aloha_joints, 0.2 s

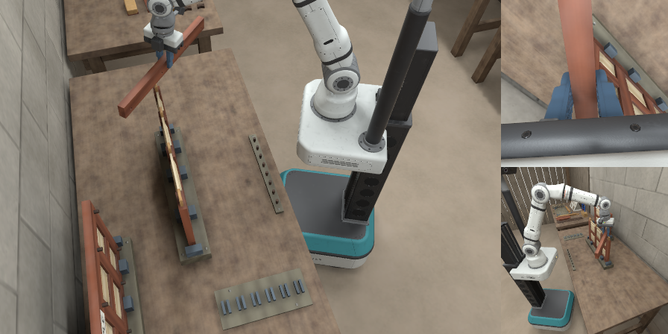R joints -10 21 87 0 65 -64, 618 101 376, 11 2 -99, -96 27 -10, 22. Torso joints 551. Base. Camera 177 1111 1334, 9 -56 -82, -99 -16 0
[-0.179, 0.371, 1.526, 0.001, 1.137, -1.120, 0.20, 0.551, 0.000, 0.000, 0.000]

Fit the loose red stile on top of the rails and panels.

[-0.296, 0.358, 1.522, 0.001, 1.180, -1.186, 0.11, 0.551, 0.000, 0.000, 0.000]
